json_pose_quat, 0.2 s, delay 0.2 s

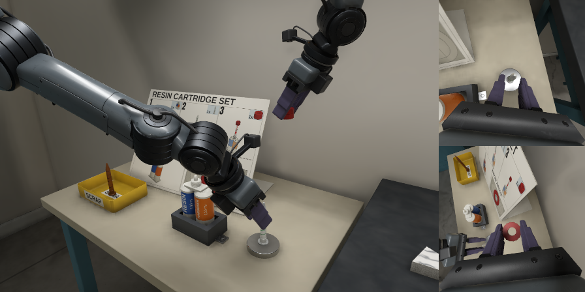R 592 -104 1064, 4 50 -86, 100 -8 0, 35. L 428 -133 885, 52 -18 -84, -32 -95 0, 30. Base. Camera -12 -398 1234, 73 59 -36, 62 -79 -4
{"right": {"position": [0.592, -0.104, 1.064], "rotation": [0.177, -0.710, -0.654, -0.192], "gripper": 0.035}, "left": {"position": [0.428, -0.133, 0.885], "rotation": [0.046, 0.946, -0.155, 0.282], "gripper": 0.030}, "base": [0.000, 0.000, 0.000]}

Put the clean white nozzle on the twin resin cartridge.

{"right": {"gripper": 0.000}, "left": {"position": [0.442, -0.137, 0.862], "rotation": [0.047, 0.946, -0.155, 0.282]}}
